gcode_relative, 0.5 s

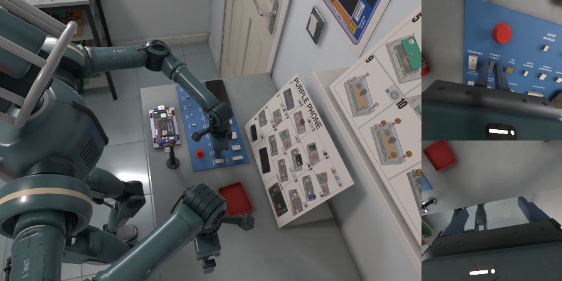R 358 -320 281, 0 0 -100, 0 -100 0, 110. L 501 74 21, 0 0 -100, 2 100 0, 15. Base. Camera 302 -531 1004, 16 55 -82, 97 -22 4

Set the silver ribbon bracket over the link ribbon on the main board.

T2 G91 G1 X-0.1 Y0.0 Z1.4 A0.5 B-0.1 C0.0 S7.7
